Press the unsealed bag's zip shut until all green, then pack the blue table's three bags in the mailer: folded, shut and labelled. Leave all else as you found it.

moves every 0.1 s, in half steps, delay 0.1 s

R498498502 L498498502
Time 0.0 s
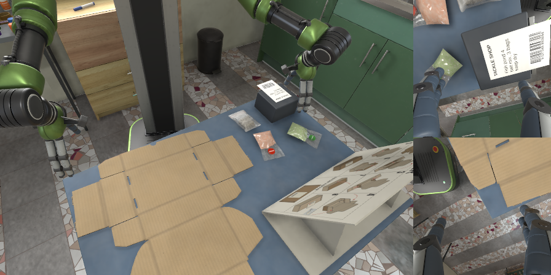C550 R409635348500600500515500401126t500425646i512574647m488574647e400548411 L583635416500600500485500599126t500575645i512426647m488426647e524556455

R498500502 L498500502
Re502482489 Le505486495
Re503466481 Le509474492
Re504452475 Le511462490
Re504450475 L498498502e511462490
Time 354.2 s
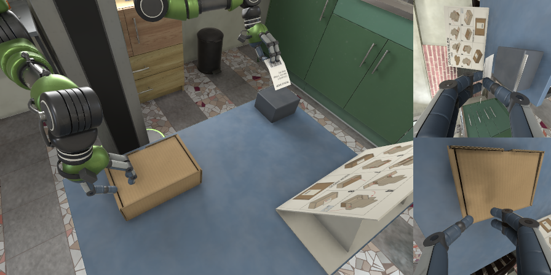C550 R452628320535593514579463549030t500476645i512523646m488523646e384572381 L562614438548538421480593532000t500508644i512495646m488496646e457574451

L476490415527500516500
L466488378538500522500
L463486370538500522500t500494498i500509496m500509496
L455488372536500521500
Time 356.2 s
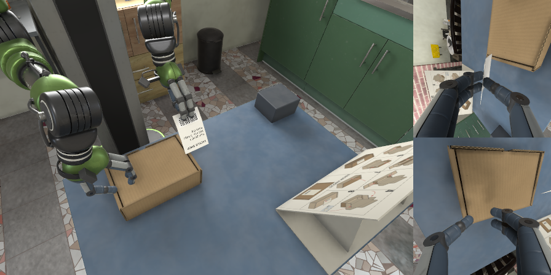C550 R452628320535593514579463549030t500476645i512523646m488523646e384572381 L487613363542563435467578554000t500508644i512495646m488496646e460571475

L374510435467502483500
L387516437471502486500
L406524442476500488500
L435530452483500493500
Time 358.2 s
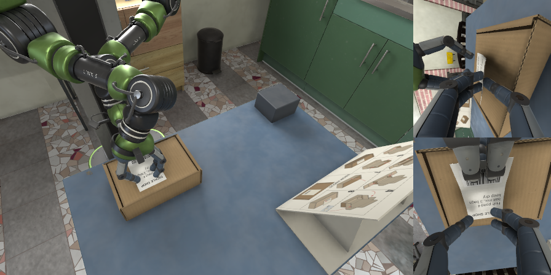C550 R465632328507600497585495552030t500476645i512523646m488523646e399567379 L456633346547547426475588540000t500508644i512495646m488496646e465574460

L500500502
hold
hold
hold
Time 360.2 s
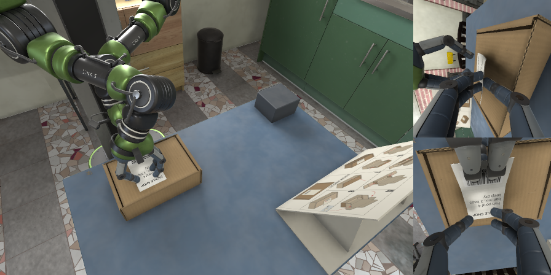C550 R465632328508600497585495552030t500476645i512523646m488523646e399567379 L457633346547547426475588540000t500508644i512495646m488496646e465574460

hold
R503502504514500502500t500503500i500497500m500498500
R507506503531500503500t500507498i500494499m500495499
R509510503539500504500t500502500i500498500m500498500 L498500502
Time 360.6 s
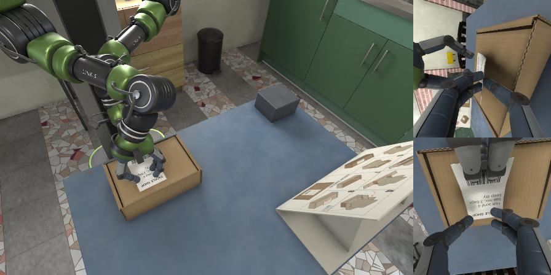C550 R465632328507600499585494552030t500476645i512523646m488523646e400567378 L456633346547547426475588540000t500508644i512495646m488496646e465574460

R507514503537500502500t500509497i500493498m500493498 L498504502502500502500
R503524504525500502500t500498501i500501500m500501500 L498506502505500503500
R501532504i500502501m500501501 L498508502507500503500
R499530504 L498506502
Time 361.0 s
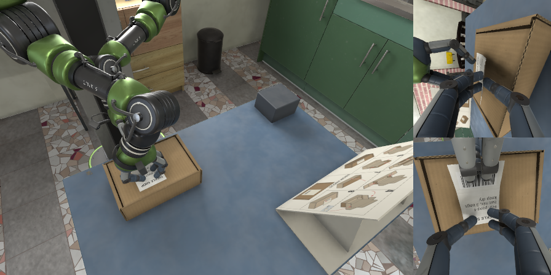C550 R466634329506598519586485550018t500483644i512517645m488518645e406563372 L456633346547548426474587541000t500508644i512495646m488496646e465574459

R499520504502500500500 L498506502504500501500
hold
Rt500496502
hold
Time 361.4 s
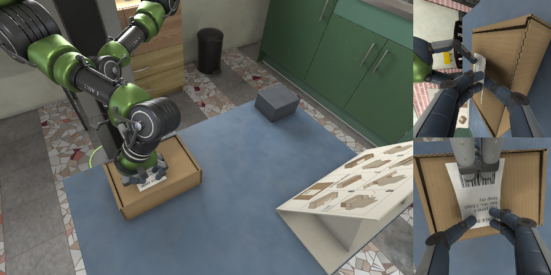C550 R466637329505598521586485549022t500481644i512520647m488520647e407562371 L456634346546551427473586543000t500509645i512496646m488496646e464574459

R499514504t500495503
Rt500494504
hold
Rt500493504
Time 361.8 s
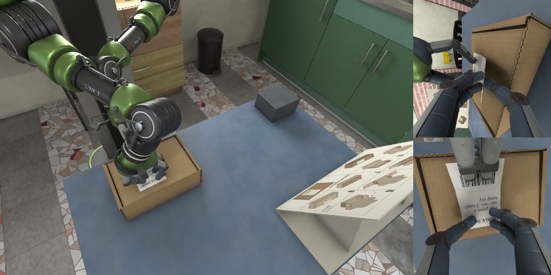C550 R466637329505598521586486549022t500481644i512520647m488520647e407562371 L456635346546551427473586543000t500509645i512496646m488496646e464574458

R499516504502500498500
Rt500492503
Rt500491503
L502498502
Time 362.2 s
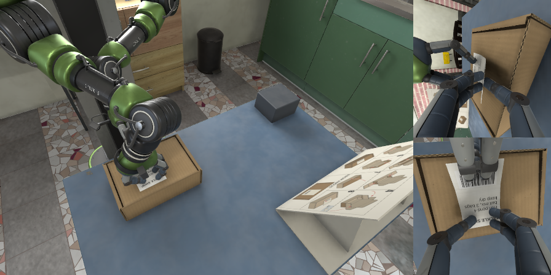C550 R466636329505598521586486549022t500481645i512520647m488520647e407562371 L456635346546551427473586543000t500509645i512496646m488496646e464574458

Rt500490503
hold
Rt500489503
hold
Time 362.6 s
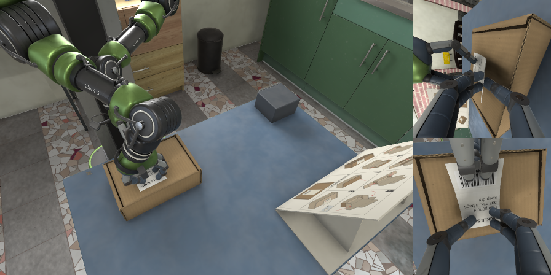C550 R467636329505598521586486549023t500481645i512520647m488520647e407562371 L456634346546551427473586543000t500509645i512496646m488496646e464574459

hold
Rt500489504
Rt500488504
hold
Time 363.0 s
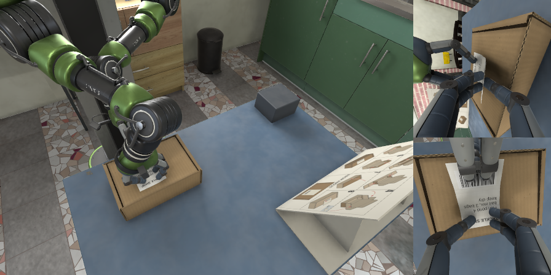C550 R467636329505598521586486549023t500480645i512520647m488520647e408562371 L457634347546551427473586543000t500509645i512496646m488496646e464574459

Rt500488503
hold
Rt500487503
hold
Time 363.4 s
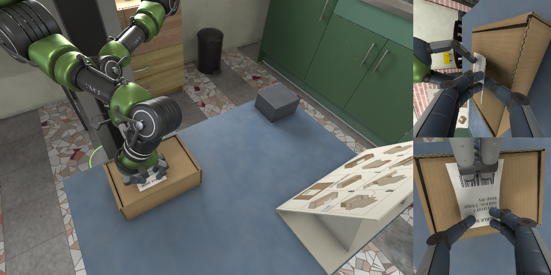C550 R467636329505598521586486549024t500480645i512520647m488520647e408562371 L457634347546551427473586543000t500509645i512496646m488496646e464574459

hold
Rt500487503
hold
hold
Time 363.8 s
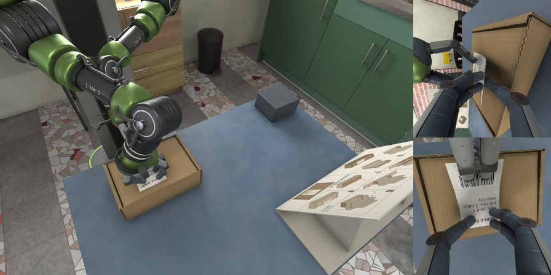C550 R467636329505598521586485549024t500479645i512520647m488520647e408562371 L457634347546551427473586543000t500509645i512496646m488496646e464574459

Rt500486503
hold
hold
hold
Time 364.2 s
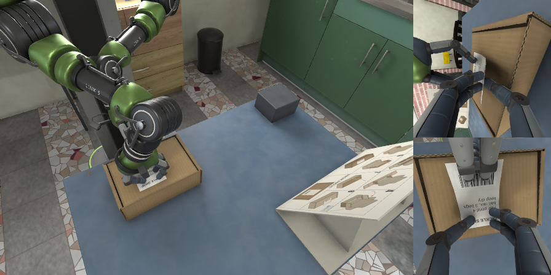C550 R467636329505598521586485549024t500479645i512520647m488520647e408562371 L457634347546551427473586543000t500509645i512496646m488496646e464574459

hold
hold
hold
hold
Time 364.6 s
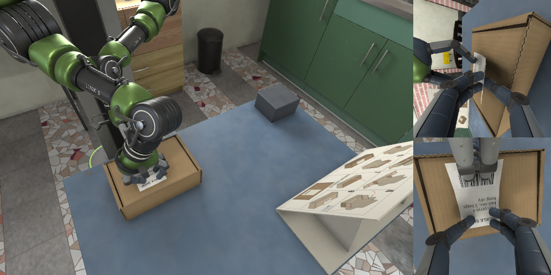C550 R467636329505598521586485549025t500479645i512520647m488520647e408562371 L457634347546551427473586543000t500509645i512496646m488496646e464574459

Rt500486504
hold
Lt500494498i500506496m500507496
L498498500t500498500i500502499m500503499
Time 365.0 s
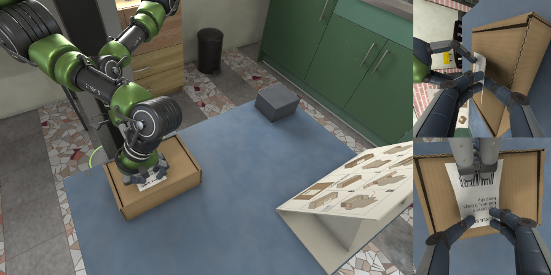C550 R467636329505598521586485549025t500479645i512520647m488520647e408562371 L457634347546551427473586543000t500509645i512496646m488496646e464574459

Rt500485503 L498494500t500501500i500499500m500499500
L498490500498500500500t500502500i500498500m500498500
L498490502t500503499i500497500m500496500
L495490505498500498500t500504499i500495500m500495500
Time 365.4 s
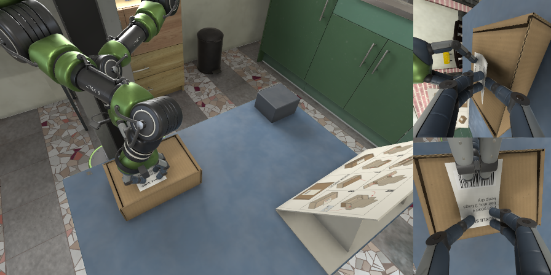C550 R467636329505598521586485549025t500479645i512520647m488520647e408562371 L457634347546551427473586543000t500511645i512495646m488495646e465574459

L492492511t500508499i500490500m500489500
L489494518t500507499i500491501
L484496525t500506499i500493501
L482498529t500502499
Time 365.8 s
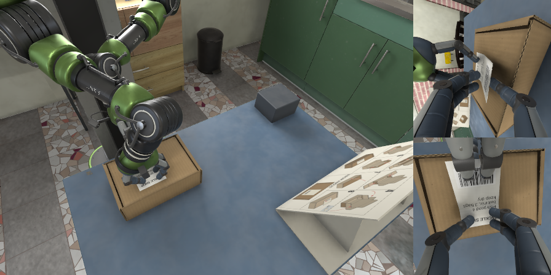C550 R467636329505598521586486549026t500477645i512520647m488520647e408562371 L456632347546550427473587542017t500521646i512487646m488486646e465574460

L484498527t500503500i500493500m500494500
L492498526502500502500t500510500i500486500m500486500
Rt500488503 L500492526505502503500t500518500i500479500m500479500
L522482533511502508500t500519500i500478500m500478500
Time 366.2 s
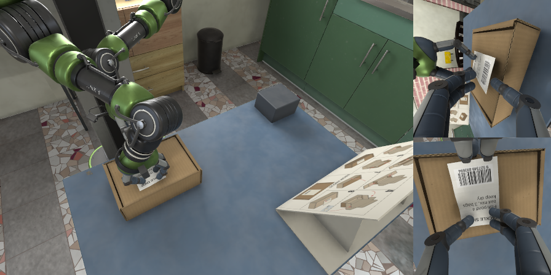C550 R467636329505598520586486549027t500477646i512520647m488520647e408562371 L454632352546550427473587542030t500525645i512479646m488479646e467573463

L545472539520502511500m500485500
L566466542525502514500
Rt500489504 L578464542527502516500
L592470540525502514500
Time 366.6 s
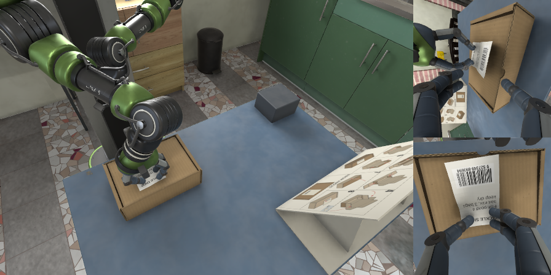C550 R467636329505598520586486549027t500477646i512520647m488520647e408562371 L459628359542559431469581551068t500543645i512458646m488458647e468572469

L605474534522500513500
Rt500489503 L617482532522500511500
Rt500489503 L622484529520498511500
L626486526520498511500
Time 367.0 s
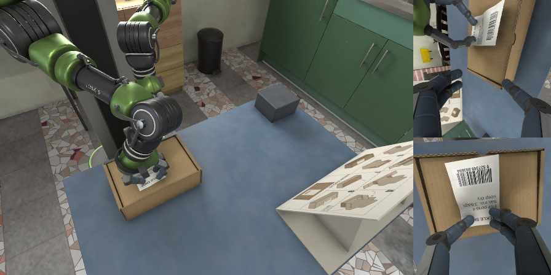C550 R467636329505598520586486549026t500477646i512520647m488520647e408562371 L476624365536572440463570561070t500544645i512457646m488457647e463572474

Rt500490502 L626488526518498509500
L617488524518500509500
L601490520515500508500
L569492513
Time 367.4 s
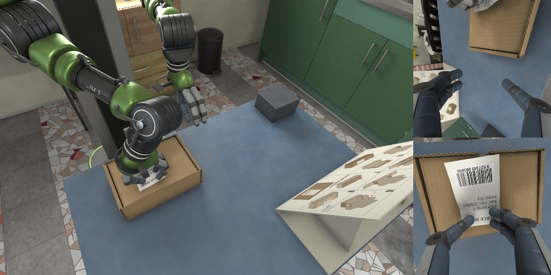C550 R467636329505598520586486549026t500478646i512520647m488520647e408562371 L497622370530580448459560568070t500544645i512457646m488457647e457573468

L535496506506498501500
Rt500490503
L500500500
Rt500491503
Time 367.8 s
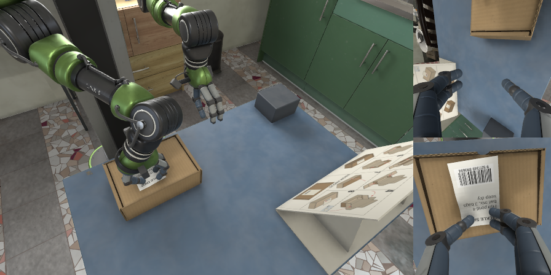C550 R467636329505598520586486549026t500478646i512520647m488520647e408562371 L505621372528583452457556571070t500544645i512457646m488457647e457573463

hold
Rt500491502
hold
L499502496
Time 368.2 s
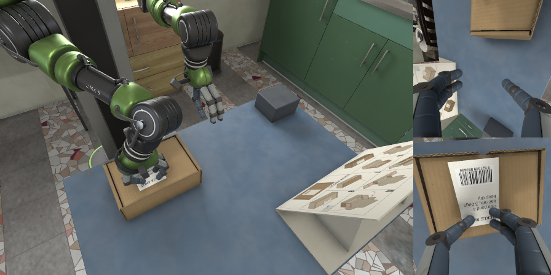C550 R467636329505598520586486549026t500478646i512520647m488520647e408562371 L505621372529583452457556571070t500544645i512457646m488457647e458573463

hold
hold
L498500498
Rt500492503
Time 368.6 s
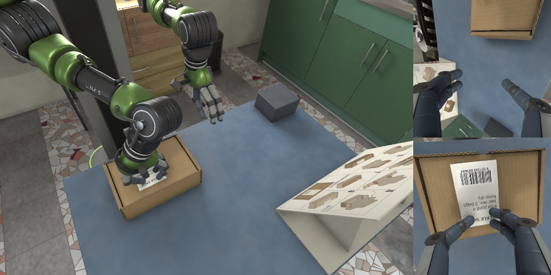C550 R467636329505598520586486549026t500478645i512520647m488520647e408562371 L505621372529583452457556571070t500544645i512457646m488457647e458573463

hold
hold
hold
hold
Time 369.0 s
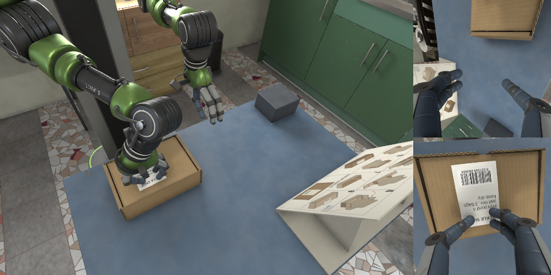C550 R467636329505598520586486549025t500478645i512520647m488520647e408562371 L505621372529583452457556571070t500544645i512457646m488457647e458573463

hold
hold
hold
hold
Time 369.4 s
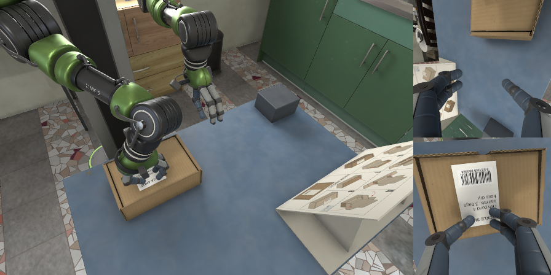C550 R467636329505598520586486549025t500478645i512520647m488520647e408562371 L505621372529583452457556571070t500544645i512457646m488457647e458573463

hold
Rt500492504
hold
hold
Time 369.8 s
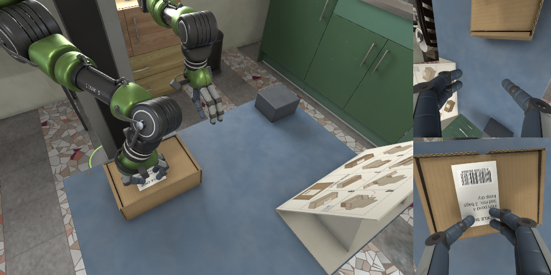C550 R467636329505598520586486549025t500478645i512520647m488520647e408562371 L505621372529583452457556571070t500544645i512457646m488457647e458573463

hold
hold
Rt500491502
hold
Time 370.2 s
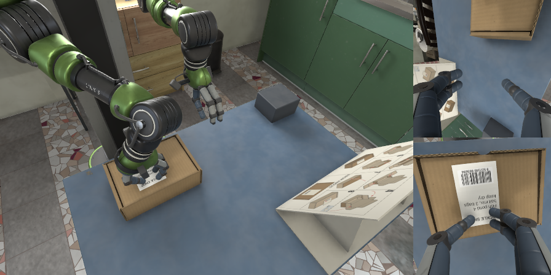C550 R467636329504598520586486549025t500479646i512520647m488520647e408562371 L505621372529583452457556571070t500544645i512457646m488457647e458573463

hold
hold
hold
hold
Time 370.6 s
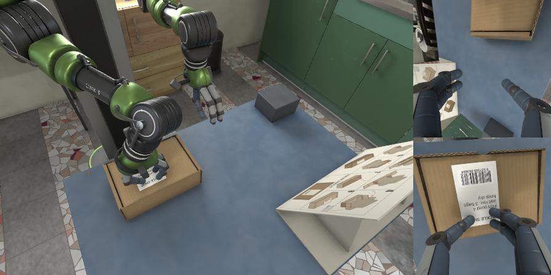C550 R467636329504598520586486549025t500478646i512520647m488520647e408562371 L505621372529583452457556571070t500544645i512457646m488457647e458573463

hold
hold
hold
hold
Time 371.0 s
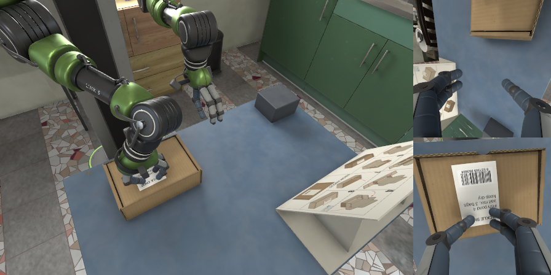C550 R467636329505598520586486549025t500478646i512520647m488520647e408562371 L505621372529583452457556571070t500544645i512457646m488457647e458573463

hold
Rt500492502
hold
hold
